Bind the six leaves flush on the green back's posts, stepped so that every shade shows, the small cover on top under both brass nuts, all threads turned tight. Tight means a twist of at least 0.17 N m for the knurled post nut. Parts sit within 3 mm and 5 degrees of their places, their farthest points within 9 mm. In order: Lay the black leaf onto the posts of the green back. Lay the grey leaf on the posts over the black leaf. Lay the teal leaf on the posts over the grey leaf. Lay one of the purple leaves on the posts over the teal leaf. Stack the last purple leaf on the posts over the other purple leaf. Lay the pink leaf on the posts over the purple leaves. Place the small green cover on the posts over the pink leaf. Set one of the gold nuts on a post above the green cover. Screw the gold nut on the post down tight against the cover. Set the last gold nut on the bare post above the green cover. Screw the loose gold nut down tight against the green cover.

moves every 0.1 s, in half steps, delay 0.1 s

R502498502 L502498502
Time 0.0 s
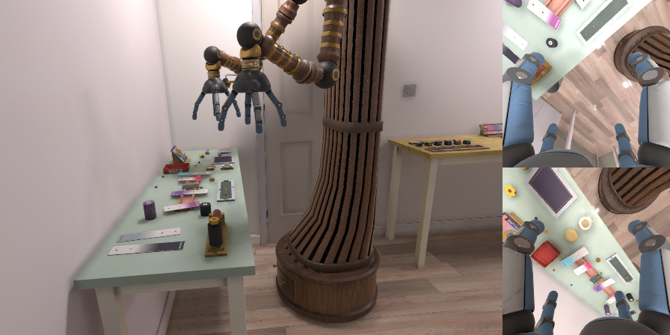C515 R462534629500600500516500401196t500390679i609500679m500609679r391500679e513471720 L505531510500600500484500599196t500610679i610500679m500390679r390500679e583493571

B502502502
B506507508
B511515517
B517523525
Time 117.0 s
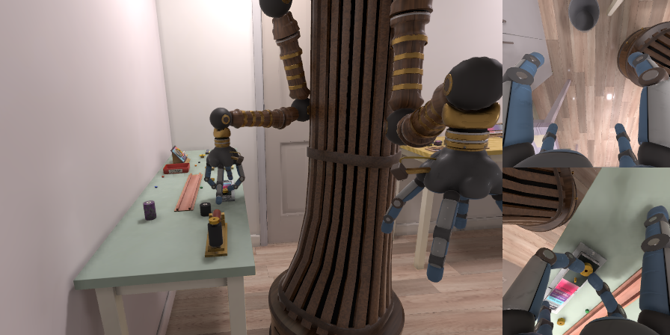C515 R475598531500600500400500498017t500482663i635500667m499519663r365500667e561528591 L591571372500600500427500568196t500610679i610500679m500390679r390500679e615532468

R500500503500406500500t500495500i502500498m500504500r498500498
R500500500500404500500t500496500i504500497m500503500r496500497
R500500500500404500500i507500494r493500494
R501500501500404500500i507500494r493500494
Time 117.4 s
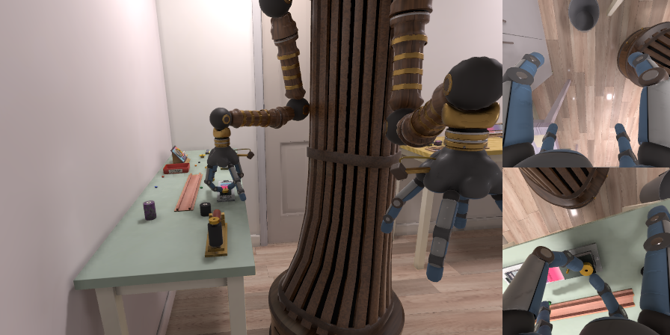C515 R475598531500600500427500432026t500478663i638500664m500523663r362500664e555527597 L591571372500600500427500568196t500610679i610500679m500390679r390500679e615532468

R500500503500406500500i505500495r495500495
R500498503500406500500i505500496r495500496
R503500503500404500500i503500497m500499499r497500497
R501500501500404500500i503500497r497500497
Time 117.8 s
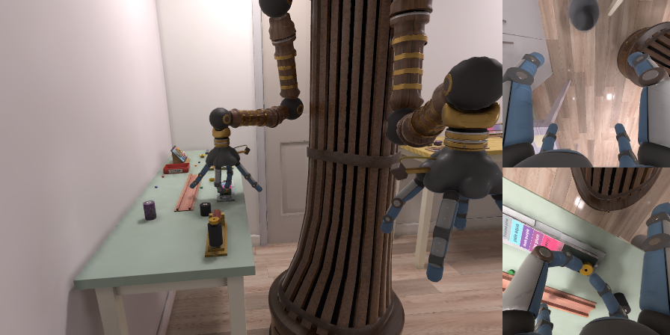C515 R475598531500600500493500400026t500477663i641500662m500523663r359500662e549526604 L591571372500600500427500568196t500610679i610500679m500390679r390500679e615532468

R500498503500404500500i505500496r495500496
R500498503500404500500i503500497r497500497
R501500501500414500500
R501502501500428500500i505500496r495500496
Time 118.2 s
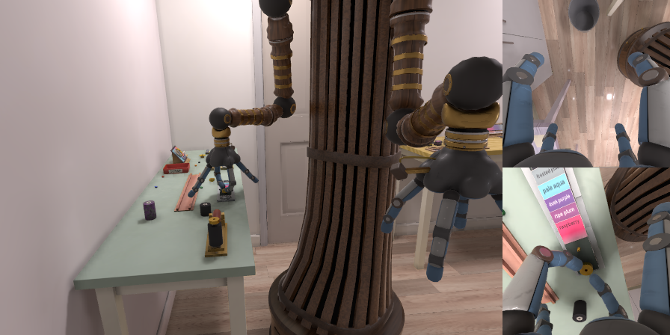C515 R475598531500600500562500422025t500477663i640500663m500522663r360500663e541525611 L591571372500600500427500568196t500610679i610500679m500390679r390500679e615532468

R501502501499454501500i503500497r497500497
R501500501499482501500
Ri505500496r495500496
Ri504500497r496500497
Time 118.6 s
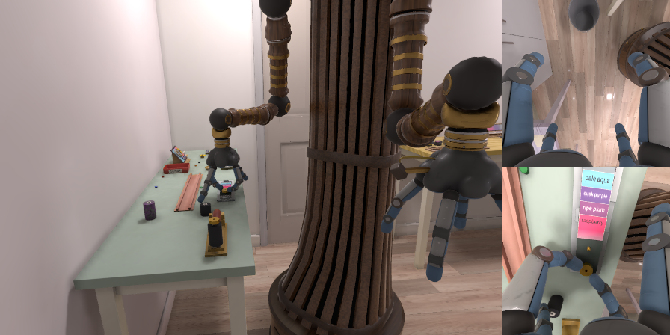C515 R475599531500600500582500443025t500477663i638500665m500522663r362500665e539524614 L591571372500600500427500568196t500610679i610500679m500390679r390500679e615532468

Rt500501499i508500493r492500493
R501500501500518500500t500506499m500495500
R500500503500544500500
R499498501500568500500t500505500m500495500
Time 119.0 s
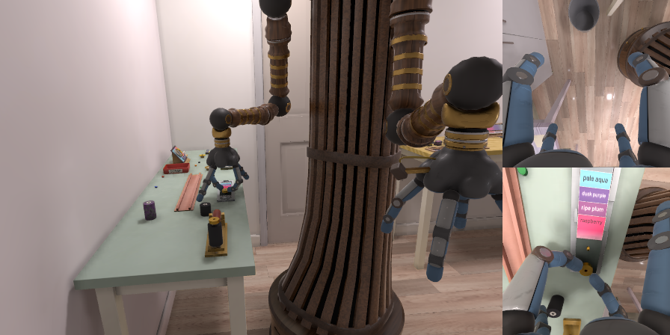C515 R475599531500600500576500435020t500481663i645500658m500520663r355500658e541525612 L591571372500600500427500568196t500610679i610500679m500390679r390500679e615532468

R501498499500584500500t500500499i499500500m500499499r501500500
R501500499500594500500t500501498i495500504m499496496r505500504
R501502501500596500500i492500506m499497497r508500506
R501500501500596500500t500503499i493500506m499496498r507500506
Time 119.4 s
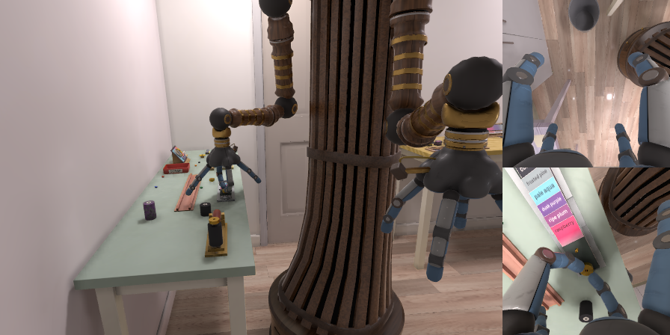C515 R475599531500600500528500404018t500481662i644500659m500519662r356500659e547526606 L591571372500600500427500568196t500610679i610500679m500390679r390500679e615532468

R501498501500596500500i493500506r507500506
R501500501500596500500t500503499i493500505r507500505
R500500503500596500500i492500505r508500506
R500500503500596500500
